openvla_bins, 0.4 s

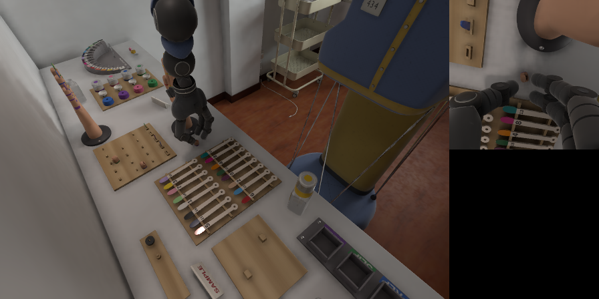R -94 -45 759, 6 63 77, 68 -59 44, 16, tips 0 -20 177, 15 19 178, -15 19 178. Base. Camera 1365, -5 -66 -75

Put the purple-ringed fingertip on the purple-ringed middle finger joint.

129 130 131 130 129 130 26 128 128 128 128 128 128 128 128 128 128 128 128
